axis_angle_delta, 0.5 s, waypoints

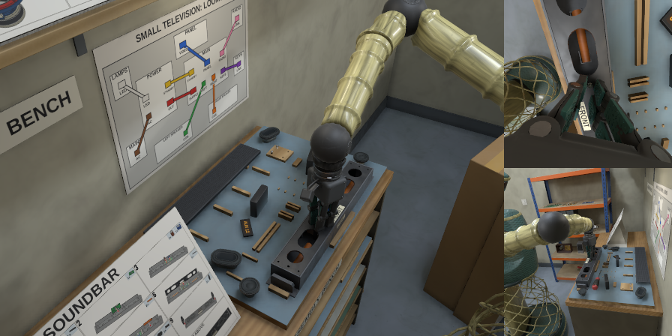R 617 -99 88, 0 0 -100, 65 -76 0, 15. Base. Camera 631 727 897, 15 -77 -62, -98 -18 -1

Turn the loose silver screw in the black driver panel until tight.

position: 1.1 -0.4 0.0; rotation: 0.00 0.01 1.00 58.1
base: 0.0 0.0 0.0
